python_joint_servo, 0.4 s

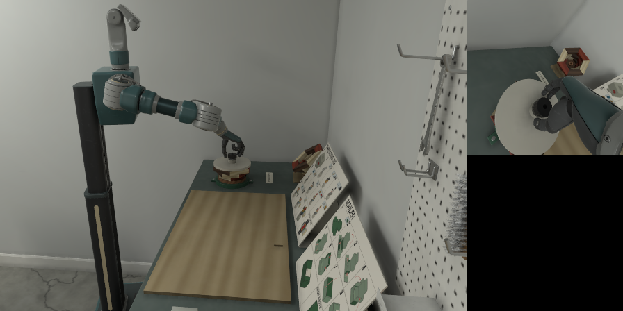R joints 77 13 -104 96 36 -67 85, 525 123 1006, 1 0 -100, 97 26 1, 53, tips 15 13 124, 24 81 125, 6 81 125, -10 41 63, -22 40 57. Torso joints 870. Base. Camera 321 -1610 1648, 11 93 -35, 99 -12 0
arm.servo_j([1.338, 0.228, -1.813, 1.676, 0.626, -1.173, 1.480])
arm.gripper.move(0.053)
arm.move_thumb(0.015, 0.013, 0.124)
arm.move_index(0.024, 0.081, 0.125)
arm.move_middle(0.006, 0.081, 0.125)
arm.move_ring(-0.010, 0.041, 0.063)
arm.move_little(-0.022, 0.040, 0.057)
torso.move(0.870)
base.move(0.000, 0.000, 0.000)

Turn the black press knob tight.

arm.servo_j([1.477, 0.305, -1.963, 1.608, 1.028, -0.585, 0.668])
arm.gripper.move(0.052)
arm.move_thumb(0.015, 0.012, 0.124)
arm.move_middle(0.006, 0.080, 0.126)
arm.move_ring(-0.010, 0.041, 0.065)
arm.move_little(-0.021, 0.040, 0.059)
